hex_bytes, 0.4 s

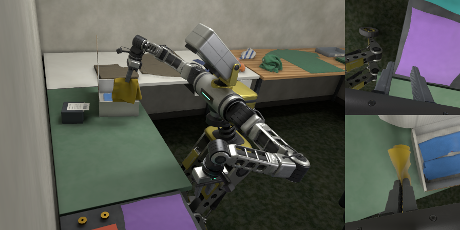R -167 632 1421, -25 97 -6, -22 0 97, 4. L 189 730 745, -6 99 16, -93 0 -38, 31. Base. Camera 895, 6 50 86, 99 -11 0

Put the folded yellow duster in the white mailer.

8B3ADB829800800800FFF800800800800800800B8C800800800
